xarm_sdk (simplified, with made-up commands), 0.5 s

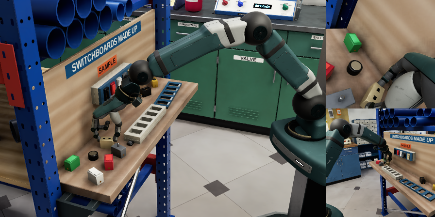R 722 -121 894, 4 11 -99, 94 -35 0, 21, tips 15 22 124, 15 71 125, 7 44 72. Base. Camera 910 936 1551, -30 -83 -47, -94 34 -1
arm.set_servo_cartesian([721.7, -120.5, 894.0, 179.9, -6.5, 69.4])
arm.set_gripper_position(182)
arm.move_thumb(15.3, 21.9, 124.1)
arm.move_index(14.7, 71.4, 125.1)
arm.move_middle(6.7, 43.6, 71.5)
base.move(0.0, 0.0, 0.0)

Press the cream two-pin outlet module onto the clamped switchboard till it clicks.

arm.set_servo_cartesian([683.0, -120.9, 924.0, 179.8, -6.5, 68.6])
arm.set_gripper_position(54)
arm.move_thumb(17.1, 42.2, 118.9)
arm.move_index(17.3, 51.0, 119.3)
arm.move_middle(6.7, 43.7, 66.2)
